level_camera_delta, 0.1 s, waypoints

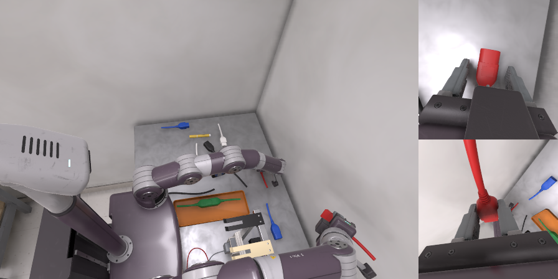R 405 673 197, 48 68 55, -41 73 -55, 34. L 336 1083 608, -10 86 50, 98 1 17, 66. Base. Camera 1905, 5 82 58, 100 -6 0

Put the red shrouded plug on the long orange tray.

R500500500500500501466 L500500500500500500460 B500500499
